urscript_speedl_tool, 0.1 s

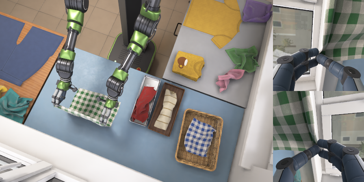R -449 1009 164, -35 20 -91, -7 -98 -19, 0, tips 0 -6 142, 12 6 144, -12 6 144. L -176 1009 59, -35 20 -92, 7 98 19, 0, tips 0 5 142, 12 -8 144, -12 -7 144. Base. Camera 1268, 1 97 23, 100 -1 0

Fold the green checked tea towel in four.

speedl(in_tool([0.006, -0.055, 0.072, 0.12, -0.01, -0.04]), a=5) # right
rq_move(255) # right
set_thumb([0.000, 0.000, 0.000]) # right
set_index([0.000, 0.000, 0.000]) # right
set_middle([0.000, 0.000, 0.000]) # right
speedl(in_tool([0.000, 0.042, 0.072, 0.00, 0.00, 0.00]), a=5) # left
rq_move(255) # left
set_thumb([0.000, 0.000, 0.000]) # left
set_index([0.000, 0.000, 0.000]) # left
set_middle([0.000, 0.000, 0.000]) # left
set_base([0.000, 0.000, 0.00])
